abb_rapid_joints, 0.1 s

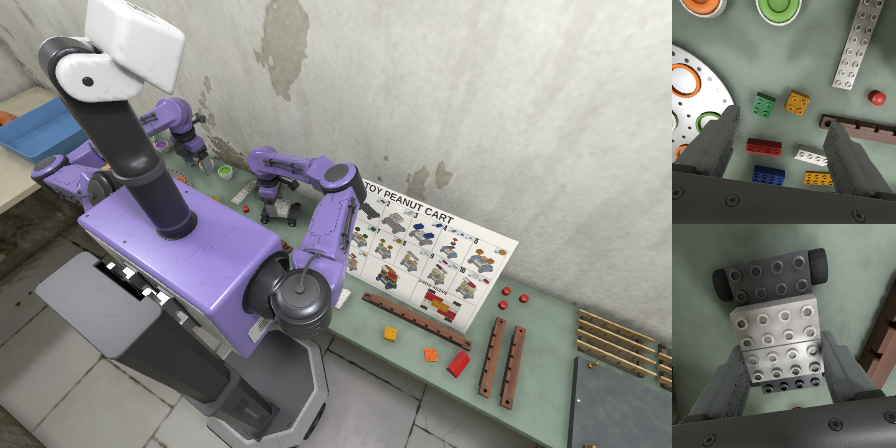R joints 91 -12 69 73 -60 -83 -5, 412 149 49, 1 -1 -100, -92 -40 -1, 63. L joints 143 108 40 127 -57 -125 -109, 354 414 151, 0 0 -100, 4 -100 0, 78. Torso joints 761. Base. Camera -94 -416 896, 51 33 -79, 53 -85 0
T_ROB_R: MoveAbsJ [90.6,-12.1,68.8,72.9,-59.5,-83.5,-5.4], vmax, fine, tool0;
T_ROB_R: g_MoveTo 62.6;
T_ROB_L: MoveAbsJ [143.3,108.5,40.1,127.3,-56.7,-124.8,-109.4], vmax, fine, tool0;
T_ROB_L: g_MoveTo 78.0;
Set_torso [760.9];
Set_base [0.0,0.0,0.0];

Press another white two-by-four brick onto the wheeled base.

T_ROB_R: MoveAbsJ [90.3,-11.9,69.1,73.0,-59.6,-83.9,-5.1], vmax, fine, tool0;
T_ROB_R: g_MoveTo 52.6;
T_ROB_L: MoveAbsJ [143.3,108.4,40.2,127.2,-56.5,-124.9,-109.3], vmax, fine, tool0;
Set_base [-0.1,0.0,0.0];
